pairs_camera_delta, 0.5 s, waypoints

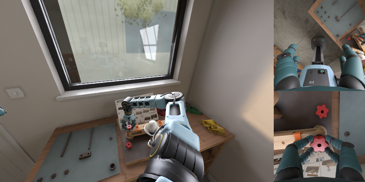R -62 280 721, 0 90 44, -99 7 -14, 26, tips 19 -21 131, 19 21 131, -19 21 131, -19 -21 131. L -342 64 148, 0 90 44, 46 -39 80, 112, tips 19 66 131, 19 -66 131, -19 -66 131, -19 66 131. Base. Camera 1525, 0 -90 -44

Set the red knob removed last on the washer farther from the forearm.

R: position x=+0 y=-3 z=-54 rotation rx=+0.3 ry=-10.3 rz=-5.0 grip=+33 thumb thumb_x=+0 thumb_y=-18 thumb_z=+0 index index_x=+0 index_y=+18 index_z=+0 middle middle_x=+0 middle_y=+19 middle_z=+0 ring ring_x=+0 ring_y=-18 ring_z=+0 | L: position x=-1 y=+0 z=+0 | base forward=+0 left=+0 turn_left=+0.0
